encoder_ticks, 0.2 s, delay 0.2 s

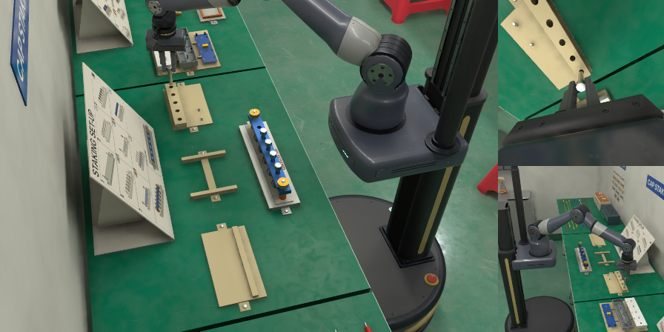R joints 36 66 42 0 72 -111, 572 -375 900, 0 -1 -100, 97 -26 1, 18. Torso joints 526. Base. Camera 698 1082 1925, -18 -68 -71, -97 25 0
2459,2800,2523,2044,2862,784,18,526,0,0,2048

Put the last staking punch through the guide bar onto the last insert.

2433,2654,2725,2044,2805,789,0,526,0,0,2048
